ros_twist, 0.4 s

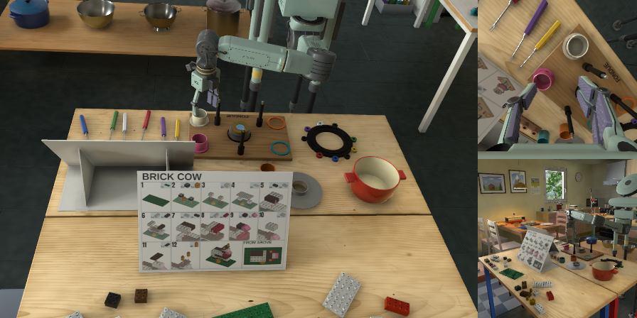R 544 -396 164, 0 -1 -100, -68 73 0, 73. Base. Camera 1750 -464 1139, -69 12 -71, 8 99 9

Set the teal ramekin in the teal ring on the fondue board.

twist: {linear: {x: 0.217, y: 0.062, z: -0.002}, angular: {x: 0.00, y: 0.00, z: 0.00}}
gripper: {position: 0.073}
cmd_vel: {linear: {x: 0.000, y: 0.000}, angular: {z: 0.000}}
